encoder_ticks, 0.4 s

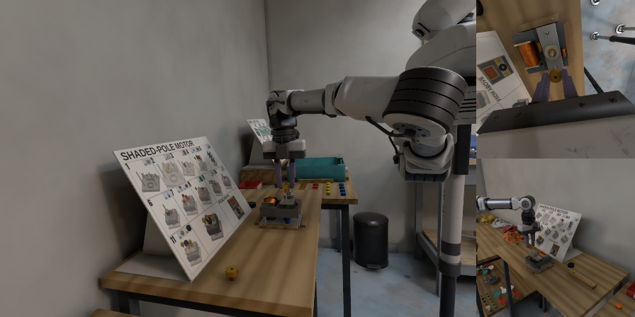R joints -79 111 70 125 61 93 -140, 587 63 124, 0 0 -100, -100 0 0, 24. Torso joints 549. Base. Camera 470 806 304, 32 -94 -13, -95 -31 -7
1145,3315,2844,3471,2746,3105,455,24,549,0,0,2048

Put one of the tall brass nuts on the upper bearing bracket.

1143,3310,2851,3474,2749,3098,451,15,549,0,0,2048
